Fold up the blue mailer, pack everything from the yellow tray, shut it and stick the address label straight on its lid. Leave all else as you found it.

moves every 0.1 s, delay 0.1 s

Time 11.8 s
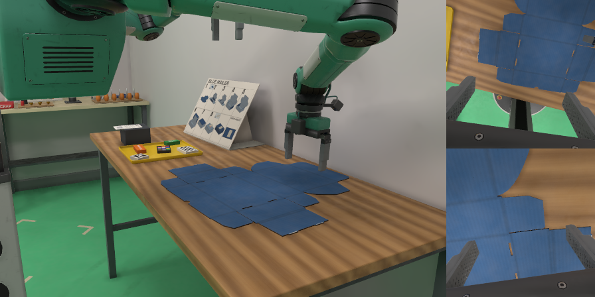C514 R556571495498600503556504417110e553483407 L504492542500600499555499416110e435476591

hold
hold
hold
R499498499
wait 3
R498499500500501500480 L501521504500500500497e490496506
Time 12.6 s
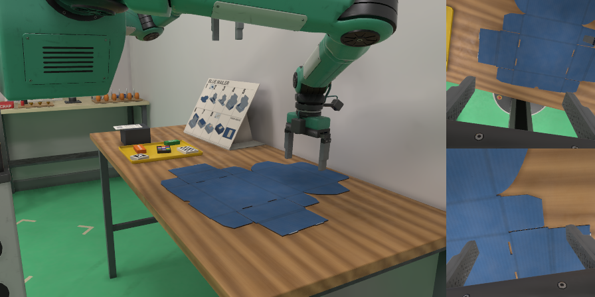C514 R556571495498600503556503417110e553483407 L504492542500600499555499416110e435476591

L503543509500500500494e481492511
R498499500 L503551513e480495511
Re500498503 L503551513499499499500e486506506
L503550512e489519504
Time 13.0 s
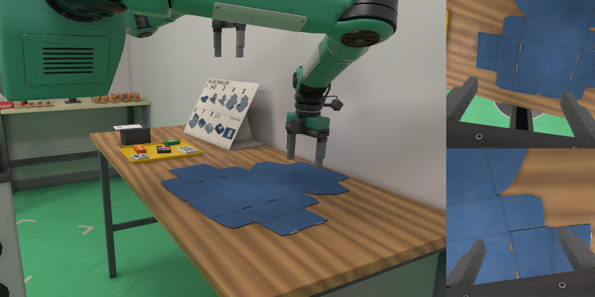C514 R555571495498600503555503417090e553483407 L506510546500600499555499416104e428475595

L503551511499500499495e493524501
L504552511
L504551511500500499497
L504550511
